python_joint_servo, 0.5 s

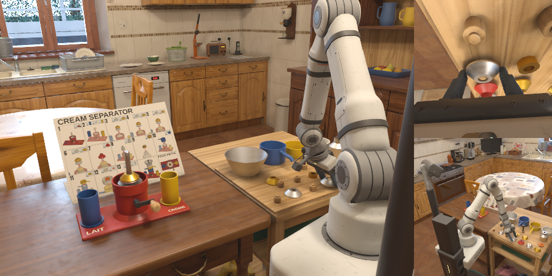R joints 35 32 134 -89 28 -27, 340 -318 30, -10 -49 -86, 98 -20 0, 57. Torso joints 486. Base. Camera -256 676 582, 75 -57 -33, -61 -79 -3
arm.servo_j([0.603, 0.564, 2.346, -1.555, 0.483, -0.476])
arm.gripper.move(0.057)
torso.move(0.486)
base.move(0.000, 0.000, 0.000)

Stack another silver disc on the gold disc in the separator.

arm.servo_j([0.536, 0.465, 2.359, -1.346, 0.510, -0.651])
arm.gripper.move(0.049)
